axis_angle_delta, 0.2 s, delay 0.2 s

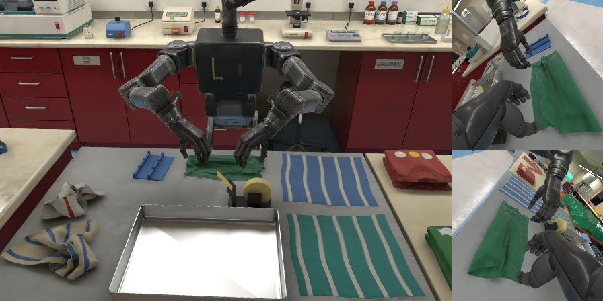R 632 -85 866, 0 1 -100, 27 96 1, 50, tips 15 15 125, 21 80 125, 4 80 125, -12 81 122, -28 83 109. L 645 100 866, 0 -2 -100, -29 96 -2, 52, tips 15 -13 124, 21 -80 125, 4 -80 125, -12 -80 121, -28 -82 109. Base. Camera 1700 85 1520, -86 -5 -51, -6 100 0

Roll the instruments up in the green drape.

right position: 0.5 0.3 -2.1; rotation: 0.06 0.00 1.00 13.6; gripper: 4.9; thumb: 0.0 -0.1 0.0; index: 0.0 0.0 0.0; middle: 0.0 -0.1 0.0; ring: 0.0 -0.1 0.0; little: 0.0 0.0 0.0
left position: 0.8 -0.5 -2.1; rotation: -0.06 -0.02 -1.00 13.5; gripper: 4.5; thumb: 0.0 -0.3 0.0; index: 0.0 0.2 0.0; middle: 0.0 0.1 0.0; ring: 0.0 0.1 0.0; little: 0.0 0.0 0.0
base: 0.0 0.0 0.0
